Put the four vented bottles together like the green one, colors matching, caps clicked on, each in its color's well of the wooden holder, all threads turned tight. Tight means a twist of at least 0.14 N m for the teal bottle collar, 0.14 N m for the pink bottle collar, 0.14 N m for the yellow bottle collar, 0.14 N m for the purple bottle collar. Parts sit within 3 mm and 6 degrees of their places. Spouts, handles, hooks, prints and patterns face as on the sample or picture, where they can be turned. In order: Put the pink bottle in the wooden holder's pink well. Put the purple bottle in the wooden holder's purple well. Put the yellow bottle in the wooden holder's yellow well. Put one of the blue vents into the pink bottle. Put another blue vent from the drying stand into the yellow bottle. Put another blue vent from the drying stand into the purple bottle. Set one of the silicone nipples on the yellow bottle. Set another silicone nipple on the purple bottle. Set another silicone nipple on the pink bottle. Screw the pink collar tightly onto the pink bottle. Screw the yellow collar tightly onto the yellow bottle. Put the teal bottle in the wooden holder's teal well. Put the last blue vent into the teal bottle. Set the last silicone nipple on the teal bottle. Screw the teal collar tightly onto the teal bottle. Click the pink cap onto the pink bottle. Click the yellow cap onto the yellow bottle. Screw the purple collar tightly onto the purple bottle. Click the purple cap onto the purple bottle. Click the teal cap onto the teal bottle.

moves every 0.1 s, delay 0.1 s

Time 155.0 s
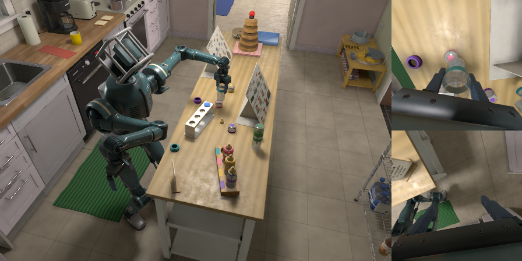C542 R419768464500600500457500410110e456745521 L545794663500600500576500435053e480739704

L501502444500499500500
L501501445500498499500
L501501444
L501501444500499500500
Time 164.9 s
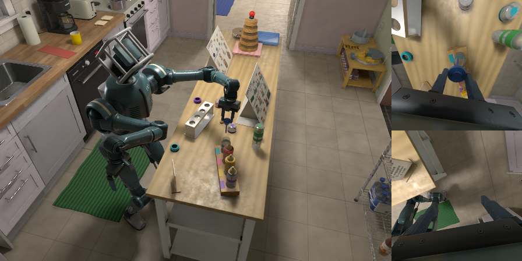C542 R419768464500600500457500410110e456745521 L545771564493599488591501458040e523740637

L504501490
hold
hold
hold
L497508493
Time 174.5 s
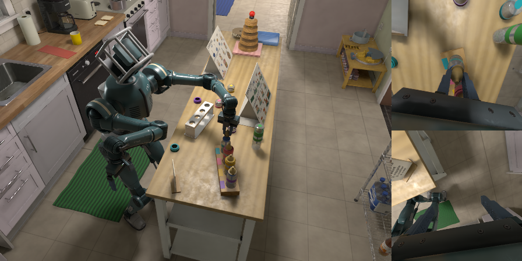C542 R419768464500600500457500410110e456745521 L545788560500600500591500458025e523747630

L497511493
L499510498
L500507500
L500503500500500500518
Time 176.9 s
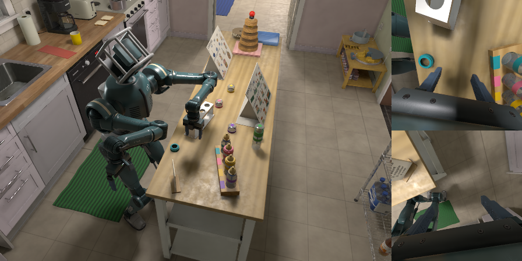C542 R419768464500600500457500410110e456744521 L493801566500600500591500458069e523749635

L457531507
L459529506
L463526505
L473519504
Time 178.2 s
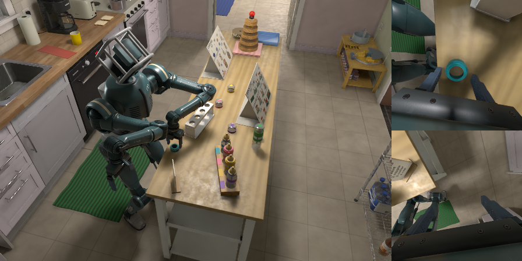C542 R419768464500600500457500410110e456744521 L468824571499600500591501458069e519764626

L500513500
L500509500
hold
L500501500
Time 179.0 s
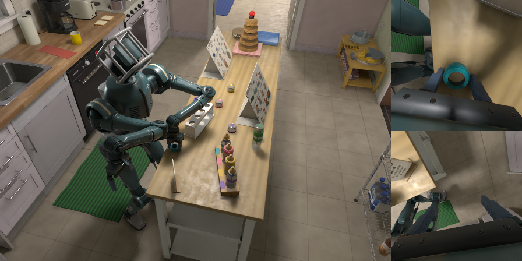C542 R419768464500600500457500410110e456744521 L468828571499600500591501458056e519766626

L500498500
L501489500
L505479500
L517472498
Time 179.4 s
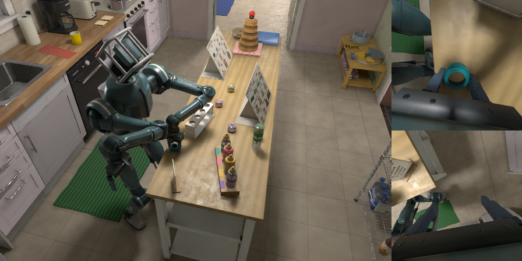C542 R419768464500600500457500410110e456744521 L469823570499600500591501458055e520763626

L529468496
L537467495
L540469495
L543470495
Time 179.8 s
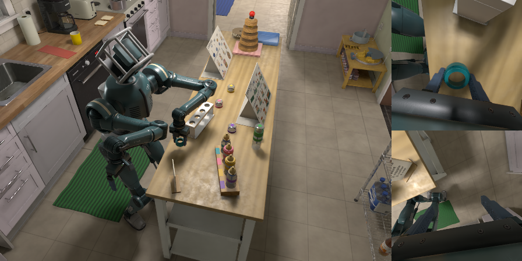C542 R419768464500600500457500410110e456744521 L484810568499600500591501458055e522754633

L543471495
L543470495e502478511
L543470495
L542470495
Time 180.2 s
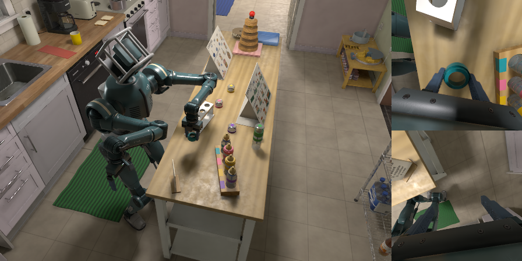C542 R419768464500600500457500410110e456744521 L502797566499600500591501458055e523745638

L543470495
L543470495
L543470494
L544475494
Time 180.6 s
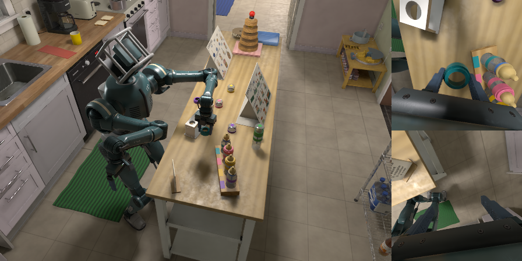C542 R419768464500600500457500410110e456744521 L519786564499600500591501458055e523739637

L545482494
L544494495
L541503495
L532507496
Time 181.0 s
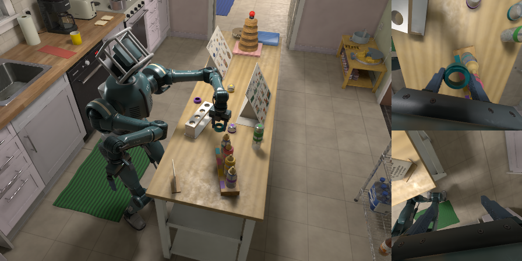C542 R419768464500600500457500410110e456744521 L538780561499600500591501458055e523737632

L521505498
L510503499
hold
hold
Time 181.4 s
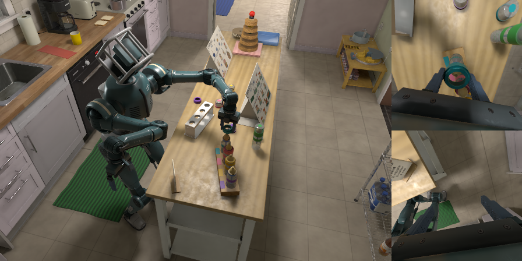C542 R419768464500600500457500410110e456744521 L546782560500600500591500458055e523738630

hold
L498507496
L496514492
L496520493
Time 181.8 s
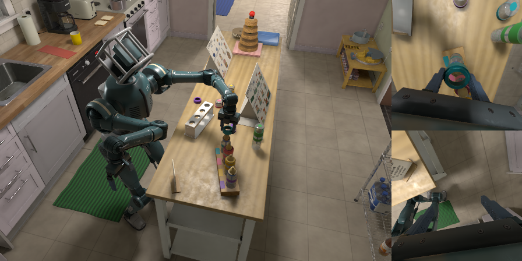C542 R419768464500600500457500410110e456744521 L545785558500600501591500458055e523739629

L498520496
L500517499
L500512500500497500500
L500507500500483500500
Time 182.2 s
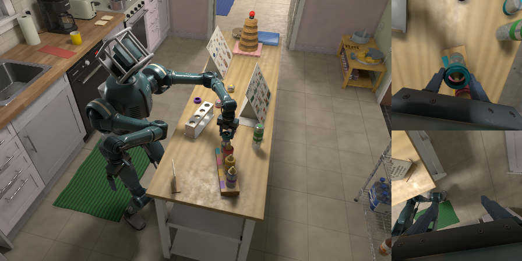C542 R419768464500600500457500410110e456744521 L544792557500600501592500460055e523742629

L500504500500469500500
L501502500500462500500
L501501500500460500500
L500501500500460500500
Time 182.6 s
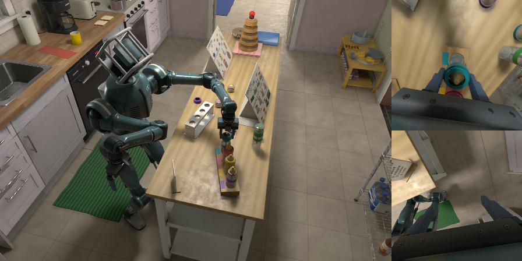C542 R419768464500600500457500410110e456744521 L544793557500600501599500511055e523743629

L500502500500460500500
L500502500500460500500
L500502500500461500500
L500502500500460500500
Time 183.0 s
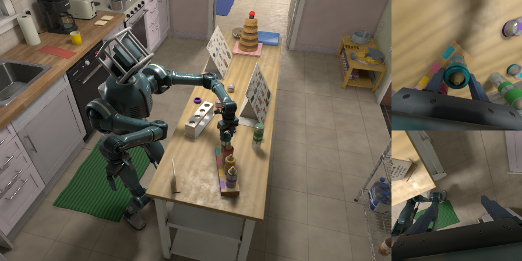C542 R419768464500600500457500410110e456744521 L544794557500600500572500570055e523744629

L500502501500460500500
L500502501500460500500e500499502
L500502500500460500500
L500502500500461500500
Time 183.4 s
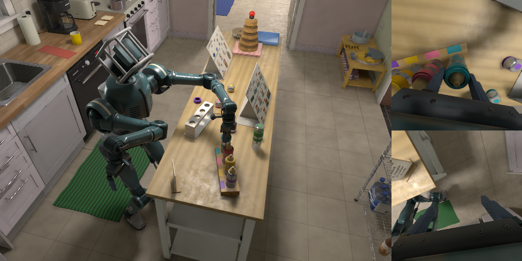C542 R419768464500600500457500410110e456744521 L544795558500600500528500596055e523744629

L500502500500460500500
L500502500500460500500
L500502500500460500500
L500502500501460500500
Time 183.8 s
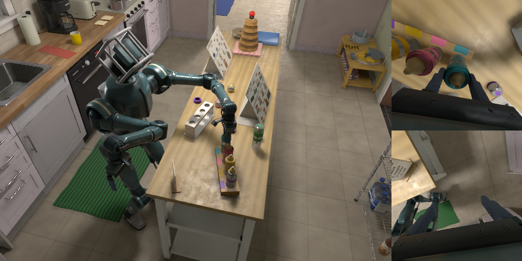C542 R419768464500600500457500410110e456744521 L544796558500600500463500593055e523745629

L500501500500460500500
L500502500500460500500
L500502500500460500500
L500502500500460500500
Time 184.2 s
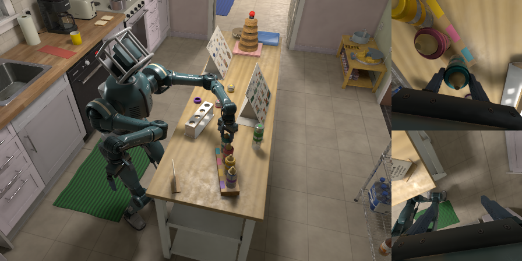C542 R419768464500600500457500410110e456744521 L544796558500600500421500562055e523746629

L500502500500460500500
L500502500500460500500
L500501500500462500500
L500501500500476500500
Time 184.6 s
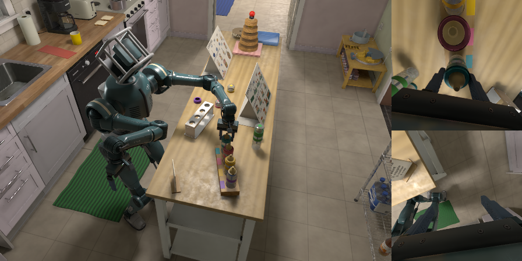C542 R419768464500600500457500410110e456744521 L544797558500600500400500504055e523747629

L500502500500491500500
hold
hold
L501502500500515500500
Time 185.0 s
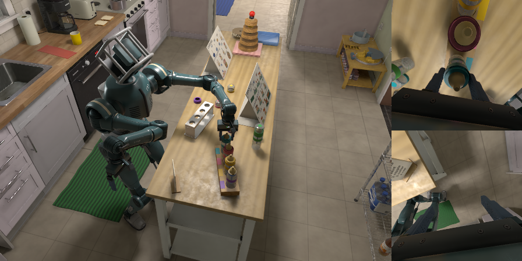C542 R419768464500600500457500410110e456744521 L544797558500600500400500500055e523747629

L501503500500531500500
L501503500500543500500e500495502
L501503500500550500500
L501503500500553500500
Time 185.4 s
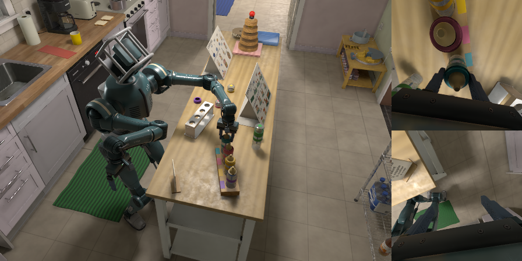C542 R419768464500600500457500410110e456744521 L544797558499600500416499554055e523746629

L501503500500554499500
L501503500500554499500
L501503500500553500500
L501503499500553500500
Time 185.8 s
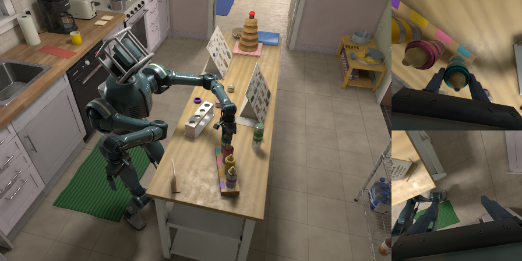C542 R419768464500600500457500410110e456744521 L544797558499600500487499599055e523745629

L500502499500553499500
L500502500499553499500
L500503500499553500500
L500503500500554500500
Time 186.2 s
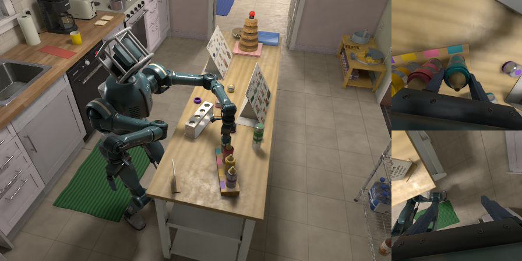C542 R419768464500600500457500410110e456744521 L544797558500600500551500586055e523745629

L500502499500553500500
L500502499500554500500
L500502500500554500500
L500502500500554500500
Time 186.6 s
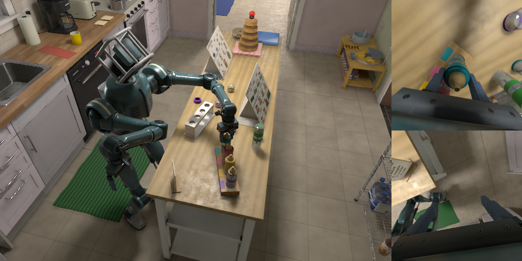C542 R419768464500600500457500410110e456744521 L544798557500600501599500516055e523745629

L500502500500553500500
L500502500500553500500
L500502500499553500500
L500502500499554500500
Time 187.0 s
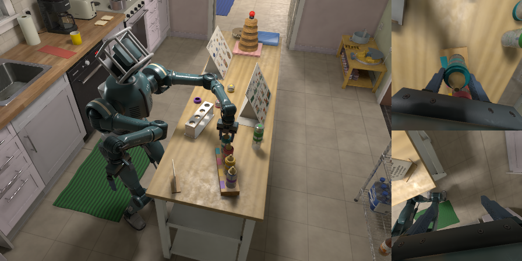C542 R419768464500600500457500410110e456744521 L544798557500600501588500452055e523745629

L500502500500554500500
L500502500500553500500
L500502500500554500500
L500502500500553500500
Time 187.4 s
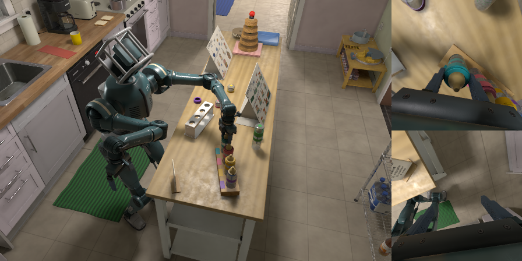C542 R419768464500600500457500410110e456744521 L544798558500600501519501402055e523745629

L500502500500553500500
L500502500500554500500
L500502500500554500500
L500502500500553500500
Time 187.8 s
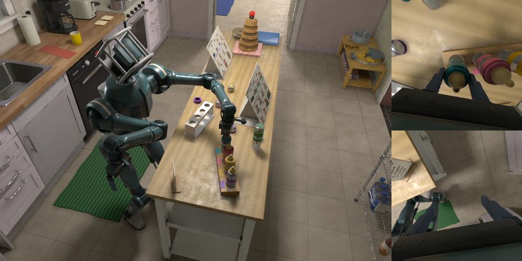C542 R419768464500600500457500410110e456744521 L544798558500600500454501411055e523744629

L500502500500551500500
L500502500500541501500
L500502500500528500500
L500502500500515500500
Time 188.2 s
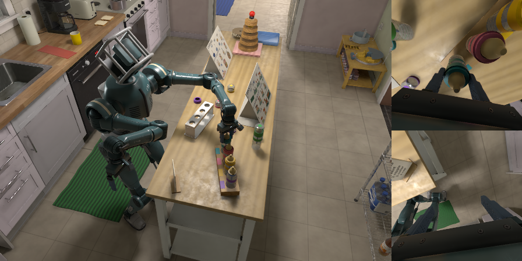C542 R419768464500600500457500410110e456744521 L544798558500600500413500452055e523744630

hold
hold
L500502500500501500510
L500502500500501500509
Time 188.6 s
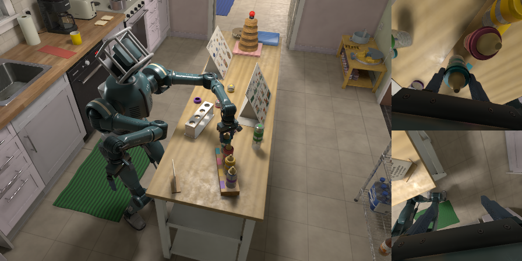C542 R419768464500600500457500410110e456744521 L544798558500600500411500455058e523744630

hold
hold
L499500500500498500500
L500500500500486500500e500496501
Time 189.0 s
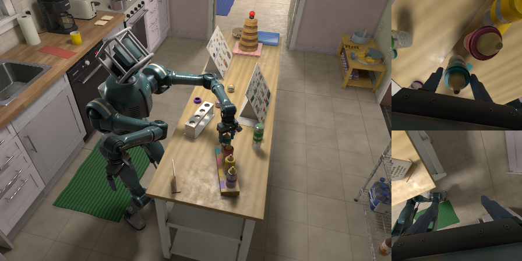C542 R419768464500600500457500410110e456744521 L544798558500600500411500455064e523744630

L500499500500471500500
L500498500500459500500
L500499499500453500500
L500499499500451500500
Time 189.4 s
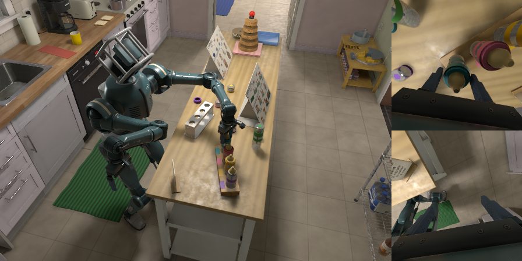C542 R419768464500600500457500410110e456744521 L544798558500600500456500410064e523744629

L500499500500450500500
L501499500500450500500
L501500500500449500500
L500500500500450500500
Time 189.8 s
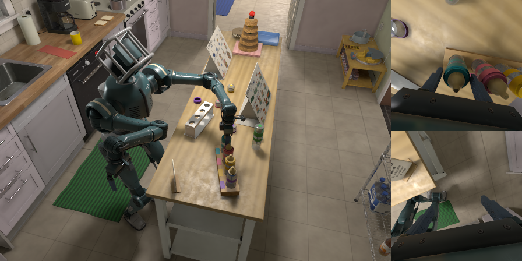C542 R419768464500600500457500410110e456744521 L544798558500600501528501404064e523744629

L500500500500449500500
L500500500500449500500
L500500500500450500500
L500500500500450500500
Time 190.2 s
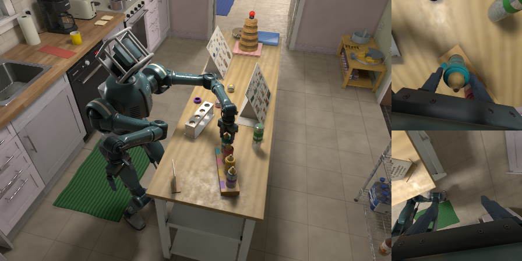C542 R419768464500600500457500410110e456744521 L544798558500600501585501448064e523745629

L500500500500449500500
L500500500500449500500
L500500500500450500500
L500500500500450499500e500499501
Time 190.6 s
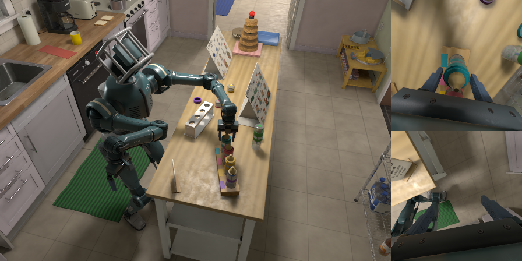C542 R419768464500600500457500410110e456744521 L544798558499600500598500521064e523745629

L500500500500450499500
L500499500500450500500
L500500500500451500500
L500500500500462500500
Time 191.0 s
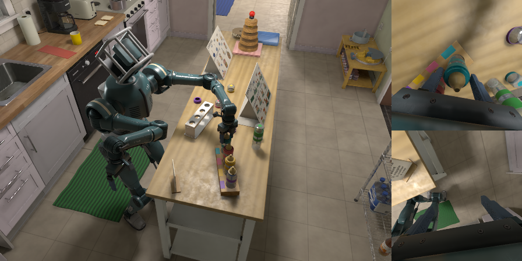C542 R419768464500600500457500410110e456744521 L544798558500600500566500575064e523745629

L500500500500475500500
L500500500500487500500
hold
hold
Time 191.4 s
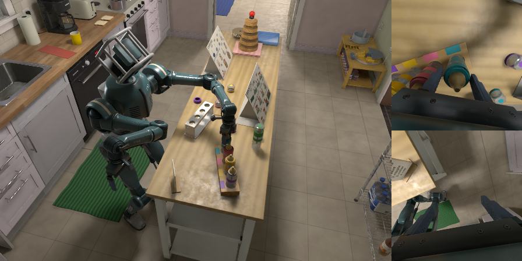C542 R419768464500600500457500410110e456744521 L544798558500600500546500589064e523745629

L500500500500500500480
hold
hold
hold
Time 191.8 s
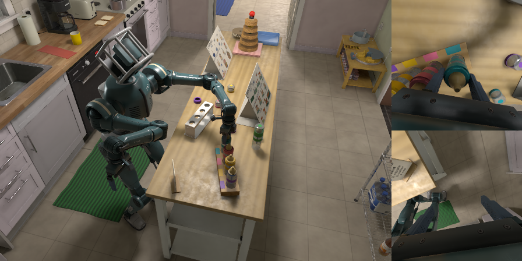C542 R419768464500600500457500410110e456744521 L544798558500600500546500589055e523746629

hold
L500501500
L500503500500503500500
L500503500500515500500
L500504500500529500500
L500504500500541500500
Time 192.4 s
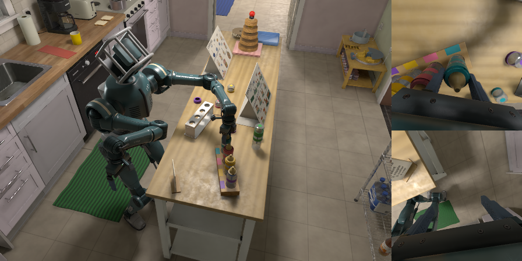C542 R419768464500600500457500410110e456744521 L544798558500600500564500577055e523745629

L500505500500547500500
L500506500500550500500
L500506500500552500500
L500507500500552500500
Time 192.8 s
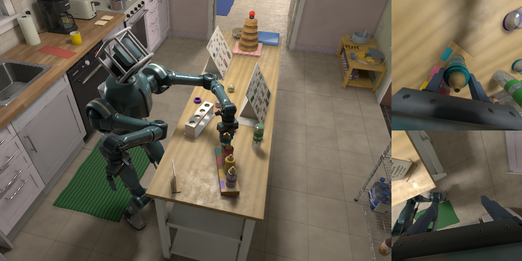C542 R419768464500600500457500410110e456744521 L544798557500600500597500525055e523745629

L500507500500551500500
L500508500500551500500
L500509500500551500500
L500509500500552500500
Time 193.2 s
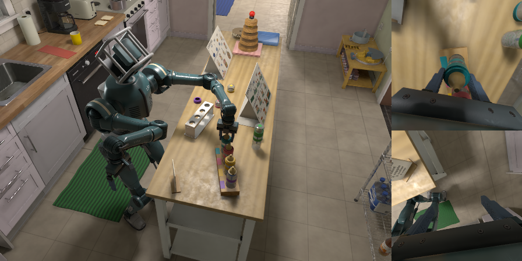C542 R419768464500600500457500410110e456744521 L544798558500600500583500445055e523745629

L501510500500551500500e500498502
L501510500500551500500e500500501
L500511500500552500500e500503501
L500511500500552500500
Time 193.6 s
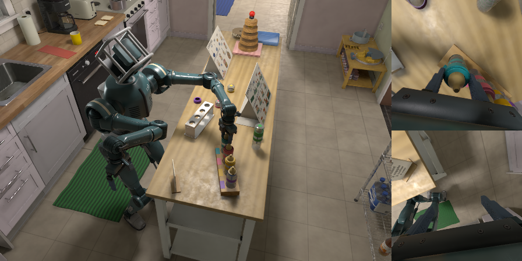C542 R419768464500600500457500410110e456744521 L544798557500600500533500406055e523744629

L500512500500553500500
L500513500500553500500
L500513500500552501500
L500514500501553501500
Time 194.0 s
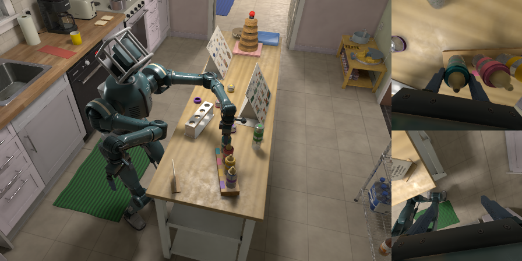C542 R419768464501600500457500410110e456744521 L545798558500600500452500412055e523744629

L499514500501551501500
L499515500500540501500
L499515500500528501500
L499515500501515501500
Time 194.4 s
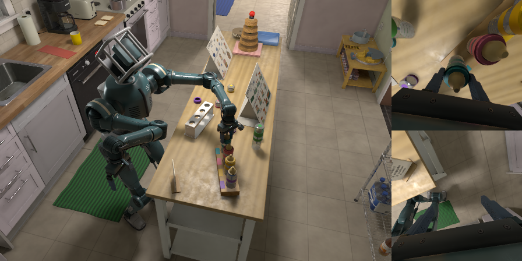C542 R419768464501600500457500410110e456744521 L545798557500600500414500449055e523744629

hold
L500515500501503501500
hold
L500514500
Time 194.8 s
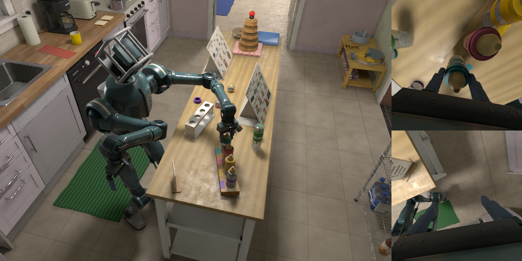C542 R419768464501600500457500410110e456744521 L544798557501600500410500456055e523744629

L500508500
L500502500500501501510
L499500501500501501509
hold
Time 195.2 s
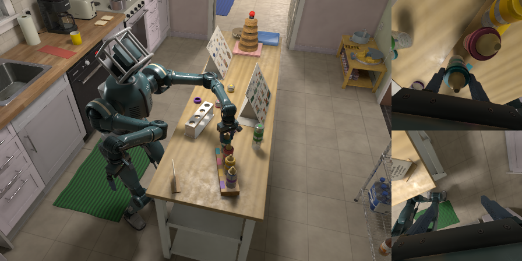C542 R419768464500600500457500410110e456744521 L545798557500600500410500456059e523744630

hold
L500498499
L501486499
L500471501
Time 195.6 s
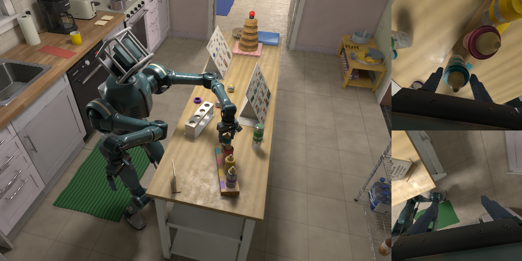C542 R419768464500600500457500410110e456744521 L544796557499600500410500457064e523743629

L500459505500499499500
L500456513500496500500
L499466529500491500500
L498483545500487500506
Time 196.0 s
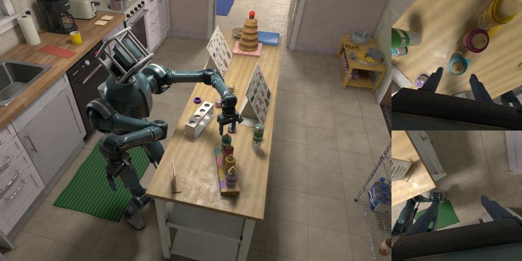C542 R419768464500600500457500410110e456744521 L544780561500600500412500453064e523736635

L498501553500485500500
L498514554500484501500
L498520553501484501500e488505549
L499520553501485501500
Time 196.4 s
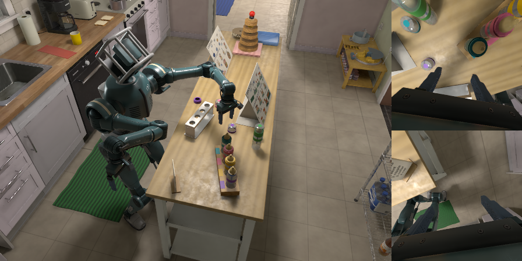C542 R419768464500600500457500410110e456744521 L544783587500600500427500432070e520738657

L499518552500485500500
L498519554500484500500
L498518553500485500500
L498518554501485500500
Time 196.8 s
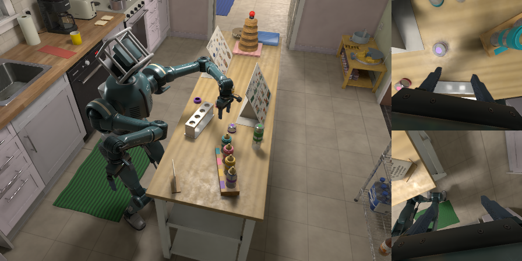C542 R419768464500600500457500410110e456744521 L543790609500600500444500417070e511741677

L498518553501484500500
L498518553500484501500
L499518553500485501500
L499518553500485500500
